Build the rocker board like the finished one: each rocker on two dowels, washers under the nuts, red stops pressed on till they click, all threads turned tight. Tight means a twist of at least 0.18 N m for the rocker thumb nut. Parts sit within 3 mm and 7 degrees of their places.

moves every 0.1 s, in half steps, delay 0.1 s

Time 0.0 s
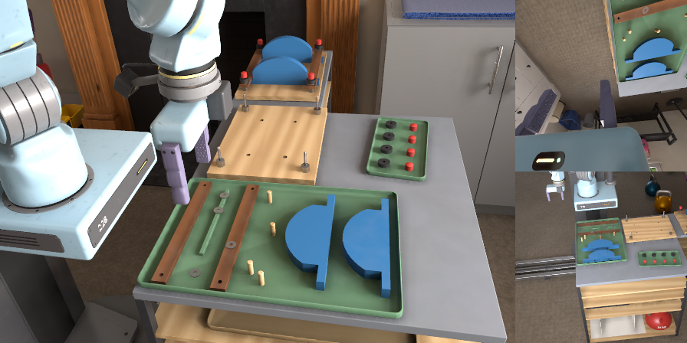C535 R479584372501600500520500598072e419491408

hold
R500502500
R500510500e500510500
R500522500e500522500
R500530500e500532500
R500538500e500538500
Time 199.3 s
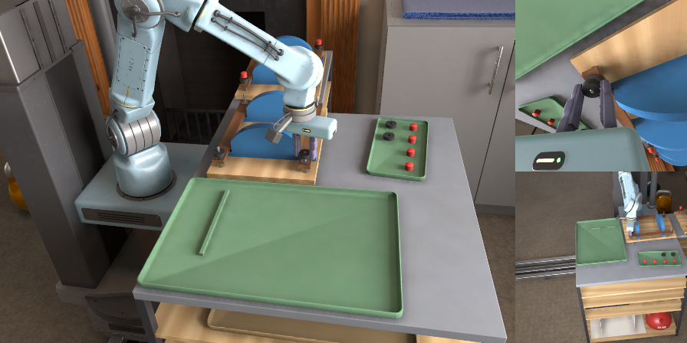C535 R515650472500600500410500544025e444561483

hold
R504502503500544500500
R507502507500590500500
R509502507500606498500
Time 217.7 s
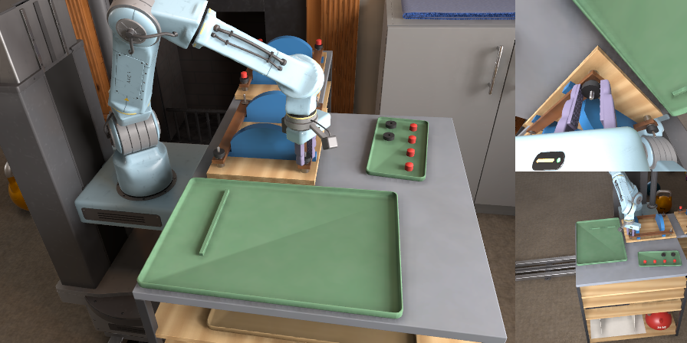C535 R516652469501600500432500427026e442566471

hold
hold
hold
hold
R495502503500546500500e499496508
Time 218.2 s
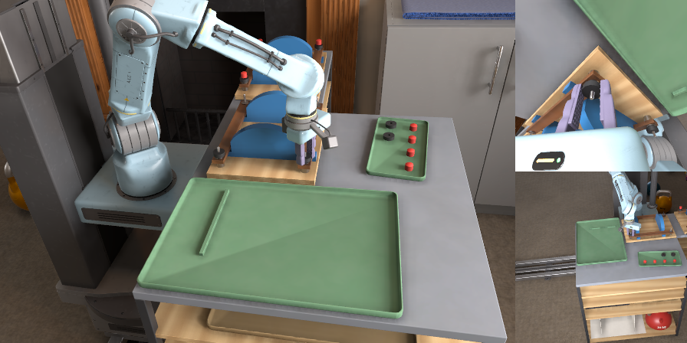C535 R516652469501600500432500427025e442566471

R493502507500590500500
R494502511500604500500
R496502512500606500500
R500502512500606500500
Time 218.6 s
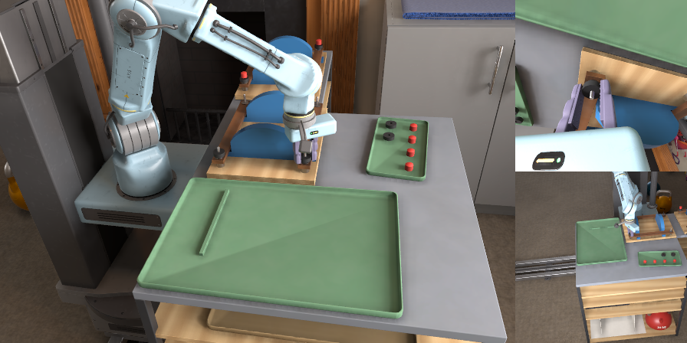C535 R515652470501600500402501481025e442564475

R502502512500606500500
R506502513500606500500
R508502511500606500500
R511502510500606500500
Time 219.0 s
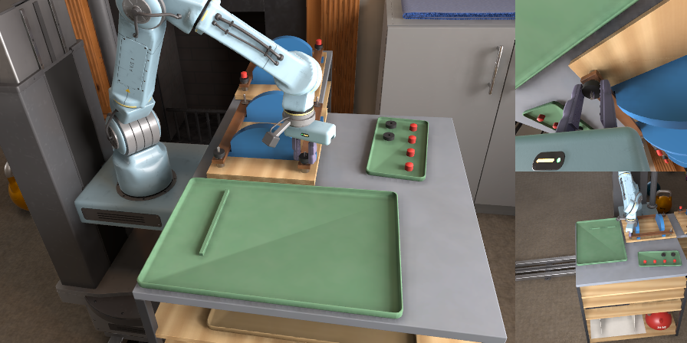C535 R515652473501600500419501558025e444561483

R513502508502606500500
R516502504500604500500
R516502502500606500500
R516502498500606500500e515504510
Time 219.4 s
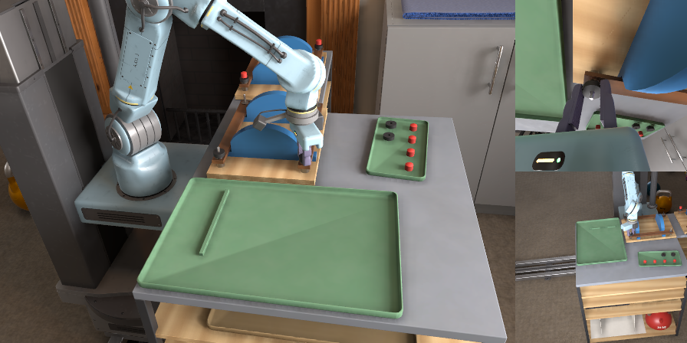C535 R517652474500600500485500599025e447561488

R517502496500606500500
R517502492500606500500
R516502490500604500500
R514502488500606500500
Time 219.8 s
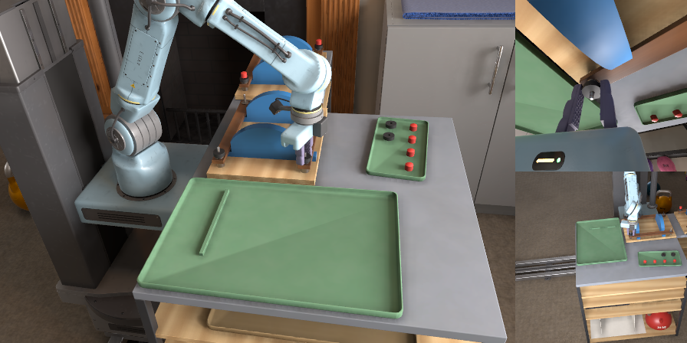C535 R519652474500600500561500579025e450561491

R510502485498608500500
R508502483498610500500
R505502482500610500500
R503502482498610500500
